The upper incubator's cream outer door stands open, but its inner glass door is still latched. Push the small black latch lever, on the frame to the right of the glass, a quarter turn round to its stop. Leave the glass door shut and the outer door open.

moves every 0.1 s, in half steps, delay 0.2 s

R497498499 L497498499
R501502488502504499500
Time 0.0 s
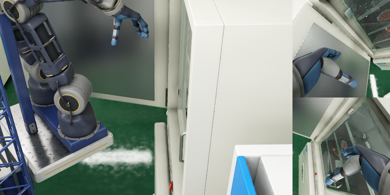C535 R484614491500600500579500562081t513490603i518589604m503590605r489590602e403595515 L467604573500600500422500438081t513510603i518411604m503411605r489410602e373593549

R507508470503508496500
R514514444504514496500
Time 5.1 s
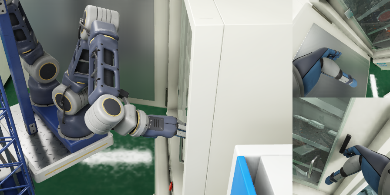C535 R515653427534584543594472481081t513490603i512592602m502589605r489590602e465602486 L467604573500600500422500438081t513510603i518411604m503411605r489410602e373593549

R480492478479494504500i509484505
R461482484479496504500i506487503
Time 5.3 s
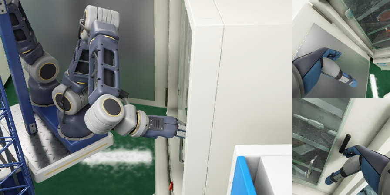C535 R515653426534585541594471482081t513490603i515590603m503589605r489590602e465602486 L467604573500600500422500438081t513510603i518411604m503411605r489410602e373593549

R440464492480496501500i505493501
R427448501484498499500i499507498
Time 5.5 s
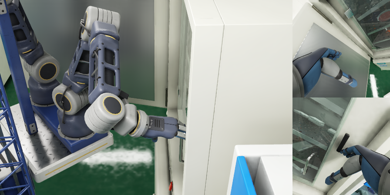C535 R512652423532589534595471486081t513490603i522579607m503589605r489590602e464601486 L467604573500600500422500438081t513510603i518411604m503411605r489410602e373593550

R426444508487498500500i496514497e458476528
R436450510489498501500i495516496
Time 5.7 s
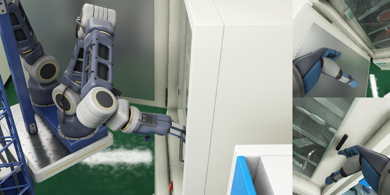C535 R506648422532591528595470489079t513489603i524572608m503589605r489590602e459599488 L467604573500600500422500438081t513510603i518411604m503411605r489410602e373593550

R463470507i495511497
R486488503
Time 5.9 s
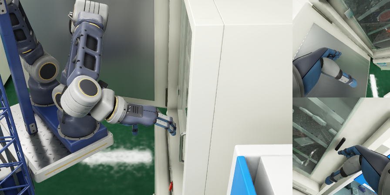C535 R500643423532592524595470490081t513490603i522578607m503589605r489590602e457597490 L467604573500600500422500438081t513510603i518411604m503411605r489410602e373593550

hold
hold
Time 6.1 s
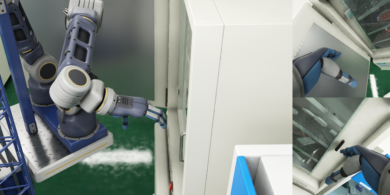C535 R495640423531592522595470491081t513489603i519587605m503589605r489590602e454596492 L467604573500600500422500438081t513510603i518411604m503411605r489410602e373593549

hold
R497498499
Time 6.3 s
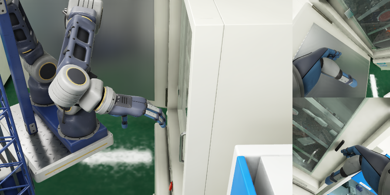C535 R495640423531592523595470491081t513489603i518589604m503589605r489590602e454596492 L467604573500600500422500438081t513510603i518411604m503411605r489410602e373593549

hold
hold
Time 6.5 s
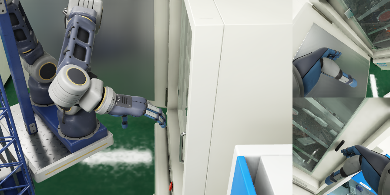C535 R495640423531592523595470491081t513489603i518589604m503589605r489590602e454596492 L467604573500600500422500438081t513510603i518411604m503411605r489410602e373593549

hold
hold
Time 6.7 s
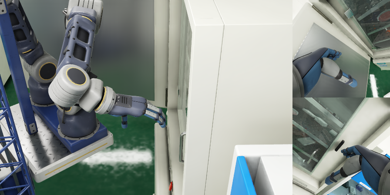C535 R495639423531592523595470491081t513489603i518589604m503589605r489590602e454596492 L467604573500600500422500438081t513510603i518411604m503411605r489410602e373593549

hold
hold
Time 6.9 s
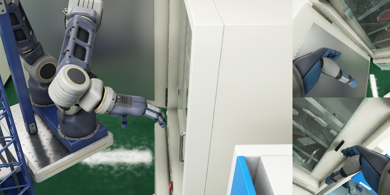C535 R495639423531592523595470491081t513489603i518589604m503589605r489590602e454596492 L467604573500600500422500438081t513510603i518411604m503411605r489410602e373593549

done
